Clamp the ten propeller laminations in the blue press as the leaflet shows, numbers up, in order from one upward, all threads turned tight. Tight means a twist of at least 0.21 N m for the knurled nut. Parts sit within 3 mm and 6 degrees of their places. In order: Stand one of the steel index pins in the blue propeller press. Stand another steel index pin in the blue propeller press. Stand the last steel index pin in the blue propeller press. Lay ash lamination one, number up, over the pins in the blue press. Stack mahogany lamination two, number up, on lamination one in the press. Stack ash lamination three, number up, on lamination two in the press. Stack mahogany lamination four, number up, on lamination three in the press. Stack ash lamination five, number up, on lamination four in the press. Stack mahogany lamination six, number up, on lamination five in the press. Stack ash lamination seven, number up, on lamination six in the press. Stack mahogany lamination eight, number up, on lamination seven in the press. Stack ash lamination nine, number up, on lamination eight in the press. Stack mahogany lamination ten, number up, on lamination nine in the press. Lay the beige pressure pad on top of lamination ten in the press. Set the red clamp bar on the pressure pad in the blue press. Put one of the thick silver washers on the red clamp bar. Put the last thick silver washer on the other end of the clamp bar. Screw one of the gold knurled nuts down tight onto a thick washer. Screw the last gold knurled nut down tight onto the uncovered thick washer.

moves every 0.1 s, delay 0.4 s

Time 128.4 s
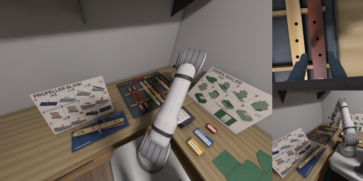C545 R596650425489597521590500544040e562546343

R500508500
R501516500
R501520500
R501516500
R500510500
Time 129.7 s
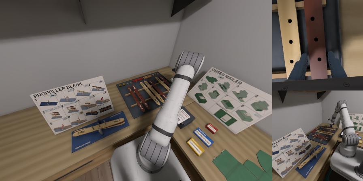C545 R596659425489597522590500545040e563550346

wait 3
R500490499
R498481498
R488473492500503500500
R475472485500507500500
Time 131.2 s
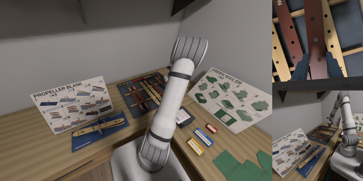C545 R570644410496597525598499520033e545529328

R443492464500517501500
R443491464500517501500
R443492464499517501500
R443492463500517500500
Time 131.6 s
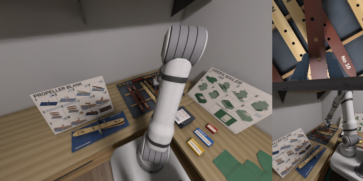C545 R547642395502597526600499496033e532520314

R443492463500517500500
R443492463500517500500
R443493462500517501500
R443494462500517501500
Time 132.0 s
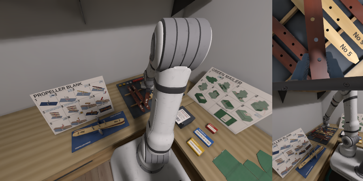C545 R521638378508596525596499470033e524516300

R444494461500517501500
R444495461499517500500
R444495461499516500500
R443494460499516500500
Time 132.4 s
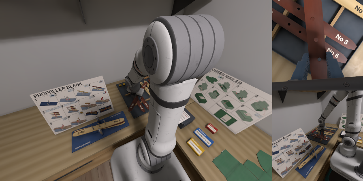C545 R501635365513596524588500452033e520514290

R443493460500516501500
R444493459500517500500
R444492459499517500500
R444492458499517500500
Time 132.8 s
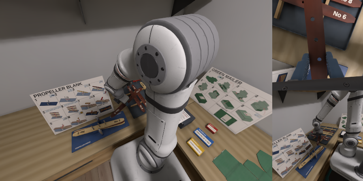C545 R476633347519596520573500431033e516514288

R444494458499516500500
R445497458500516500500
R450505462500514500500
R458512469499512500500
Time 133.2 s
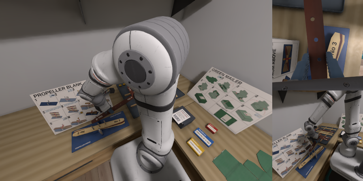C545 R457630333523596517557501418033e508516289

R474518480499508500500
R487519491
R496513497
hold
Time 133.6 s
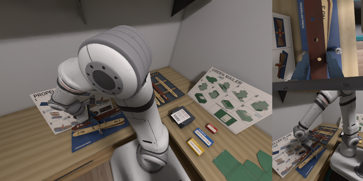C545 R438631318526596512541501409033e494519289

hold
R500500501
hold
hold
